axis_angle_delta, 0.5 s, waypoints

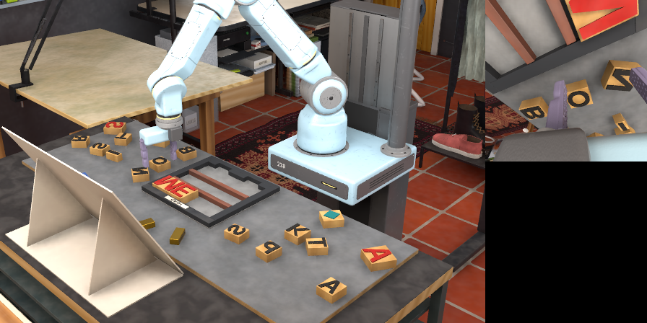R 528 -131 73, 1 0 -100, 97 -23 0, 69. Base. Camera 1501 1130 855, -62 -64 -45, -71 70 -1

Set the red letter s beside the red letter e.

position: -5.4 -19.3 -0.1; rotation: -0.02 0.02 -1.00 21.4
base: 0.0 0.0 0.0
